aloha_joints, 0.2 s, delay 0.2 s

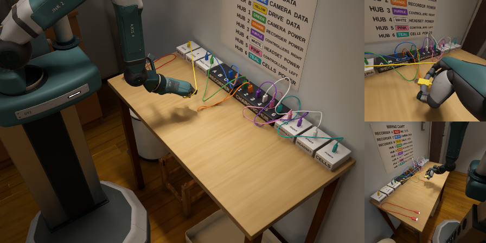R joints -77 53 129 -52 50, 136 486 83, -37 46 -81, 78 63 0, 5, tips 17 32 107, 18 59 108, 6 45 62. Torso joints 699. Base. Camera 1002 -56 897, -63 38 -68, 56 83 -5
[-1.342, 0.920, 2.253, -0.903, 0.879, 0.05, 0.017, 0.032, 0.107, 0.018, 0.059, 0.108, 0.006, 0.045, 0.062, 0.699, 0.000, 0.000, 0.000]

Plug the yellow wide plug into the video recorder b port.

[-1.340, 0.944, 2.256, -0.966, 0.944, 0.00, 0.018, 0.042, 0.102, 0.020, 0.050, 0.104, 0.006, 0.045, 0.062, 0.699, 0.000, 0.000, 0.000]
